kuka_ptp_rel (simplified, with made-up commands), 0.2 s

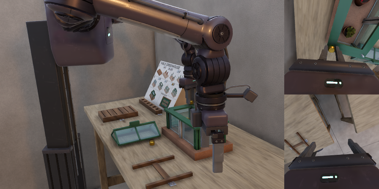R joints 110 75 -128 98 -70 2 109, 427 -440 1073, 0 0 -100, 4 -100 0, 110. L joints 90 45 -120 94 -60 -3 -97, 470 249 994, 0 0 -100, -82 -57 0, 25. Torso joints 934. Base. Camera 308 -1023 1391, -6 96 -27, 100 4 -7

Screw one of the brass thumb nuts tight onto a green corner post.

R: PTP_REL {A1 -0.01, A2 -0.06, A3 0.01, A4 -0.03, A5 0.00, A6 0.02, A7 0.03}
L: PTP_REL {A1 2.36, A2 -0.91, A3 -3.61, A4 0.19, A5 2.16, A6 1.93, A7 -24.75}
L: GRIP(20.0)
